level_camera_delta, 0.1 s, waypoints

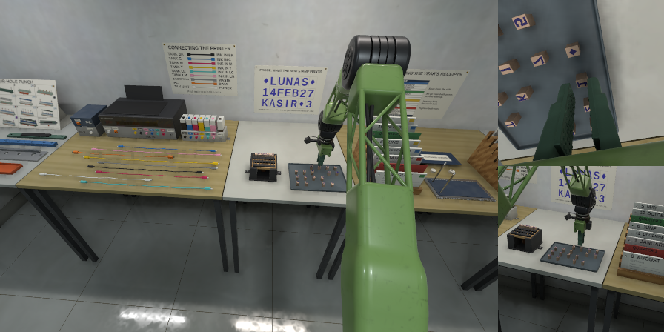R 353 754 913, 0 100 0, 6 0 100, 17. Base. Camera 794, 0 64 77, 100 0 0

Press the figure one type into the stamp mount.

R499508500500500500508 B500499500
